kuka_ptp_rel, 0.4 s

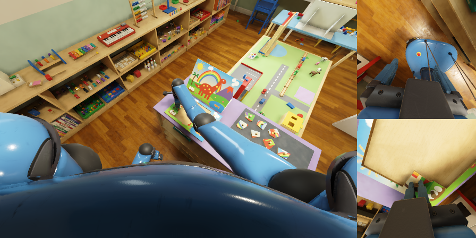R joints -28 44 40 0 -85 109, 601 66 815, 0 0 -100, -99 -17 0, 12. L joints -11 -34 119 0 -84 11, 216 190 726, 0 0 -100, 0 -100 0, 94. Torso joints 674. Base. Camera 94 7 1580, 46 5 -89, 11 -99 0

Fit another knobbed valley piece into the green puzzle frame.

R: PTP_REL {A1 -0.24, A2 0.85, A3 -2.70, A4 -0.02, A5 1.85, A6 0.24}
R: GRIP(0.0)
L: PTP_REL {A1 0.13, A2 0.00, A3 -0.01, A4 0.02, A5 0.00, A6 -0.13}
